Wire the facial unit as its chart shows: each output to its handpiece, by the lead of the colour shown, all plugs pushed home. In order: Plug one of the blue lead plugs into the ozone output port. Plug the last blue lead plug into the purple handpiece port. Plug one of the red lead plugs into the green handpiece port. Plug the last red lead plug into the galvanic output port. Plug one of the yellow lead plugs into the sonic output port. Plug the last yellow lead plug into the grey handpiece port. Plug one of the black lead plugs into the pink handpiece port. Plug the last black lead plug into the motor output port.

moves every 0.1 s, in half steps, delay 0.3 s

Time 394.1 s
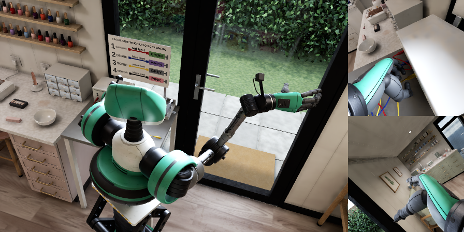C540 R624646468568505573572478434096t515488623i521606624m504606625r487607622l472604602e558732469 L415807638525594524593483468013t517472607i517433608m507457574r490460565l479461559e403762536

L586508430506552499500e469510449
L586506428506552497500e470504455
L586506428506552497500e474502460
L586508428506552499500e479502466
L586508430506552499500e481498474
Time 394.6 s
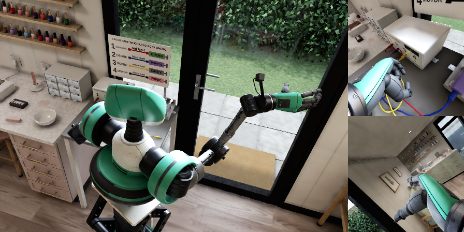C540 R624646468568505573572478434096t515488623i521606624m504606625r487607622l472604602e558732469 L434804620533593516572486432012t517472607i517434608m507457574r490460566l478461560e393767522

L586508430506552499500e482496482
L586508430506552499500e485494487
L584510430506552499500e489492495
L584514432506550497500e494492501
L582520432504550498500
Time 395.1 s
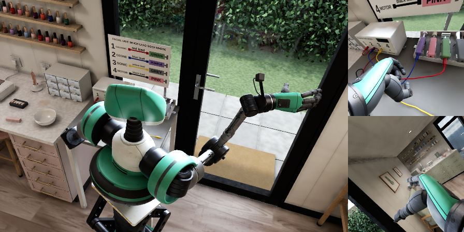C540 R624646468568505573572478434096t515488623i521606624m504606625r487607622l472604602e558732469 L457806600538592504533491406012t517472607i517434608m507457574r490460566l478461560e387766514

L577522439504546500500
L567522446506540499500
L554518457504532500500
L539514468502524498500
L524508480502516498500
